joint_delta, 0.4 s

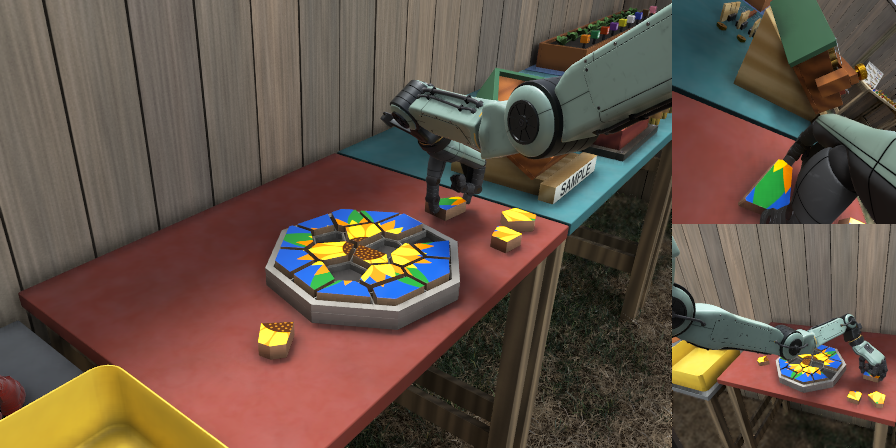R joints 27 46 38 -38 -82 90, 636 -414 31, 0 -1 -100, -37 -93 1, 41, tips 20 15 149, 20 98 150, 8 53 86, -13 48 77. Torso joints 727. Base. Camera 96 667 606, 54 -70 -47, -79 -61 0

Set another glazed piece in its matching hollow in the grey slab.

R500498509501495496485t501520498i502481498m500500494r500500496 B500500500
